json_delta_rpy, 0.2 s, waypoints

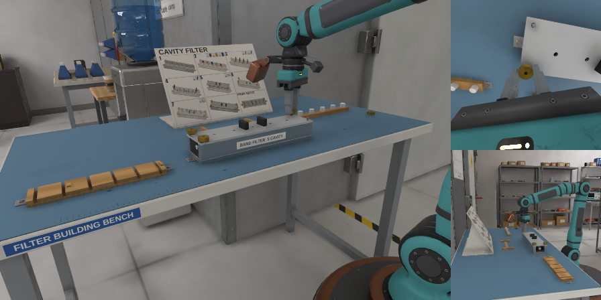R 460 222 77, 0 0 -100, -67 74 1, 26. Camera -412 554 295, 93 -13 -36, -15 -99 -4

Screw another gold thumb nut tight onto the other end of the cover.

{"arm": {"position": {"x": 0.5, "y": -0.6, "z": -1.0}, "rotation": {"roll": 0.0, "pitch": 0.0, "yaw": -31.0}, "grip": 0.00}}
